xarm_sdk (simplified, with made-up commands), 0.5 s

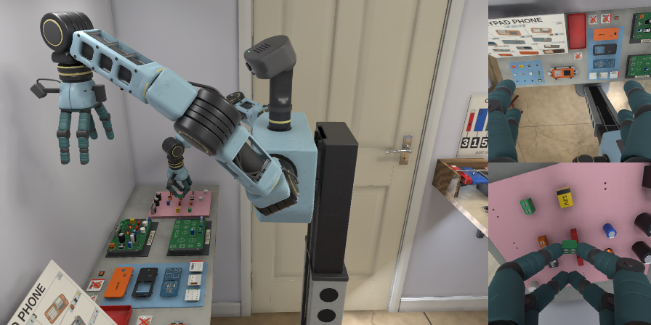R 435 -378 60, -3 -20 -98, 99 -14 0, 11, tips 18 -14 130, 19 14 131, -19 5 131, -19 -7 131. L 454 296 534, 0 0 -100, 0 -100 0, 112, tips 19 66 131, 19 -66 131, -19 -66 131, -19 66 131. Base. Camera 103 998 813, 4 -91 -41, -100 -5 0
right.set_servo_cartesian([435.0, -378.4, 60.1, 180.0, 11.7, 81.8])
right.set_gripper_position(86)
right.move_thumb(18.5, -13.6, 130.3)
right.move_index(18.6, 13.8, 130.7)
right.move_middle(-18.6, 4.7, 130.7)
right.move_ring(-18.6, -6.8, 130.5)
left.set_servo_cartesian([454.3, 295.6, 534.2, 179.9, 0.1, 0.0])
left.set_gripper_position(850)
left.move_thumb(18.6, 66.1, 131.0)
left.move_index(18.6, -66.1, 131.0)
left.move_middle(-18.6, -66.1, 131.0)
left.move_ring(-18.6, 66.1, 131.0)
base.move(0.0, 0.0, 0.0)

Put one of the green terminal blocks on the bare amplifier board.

right.set_servo_cartesian([439.9, -295.9, 59.7, 180.1, 11.3, 139.9])
right.set_gripper_position(0)
right.move_thumb(18.5, -7.3, 128.1)
right.move_index(18.6, 3.7, 126.8)
right.move_middle(-18.6, -5.6, 125.4)
right.move_ring(-18.6, 3.1, 126.3)
left.set_servo_cartesian([454.3, 295.6, 534.1, 179.8, 0.0, 0.0])
base.move(-0.1, 0.1, 0.0)
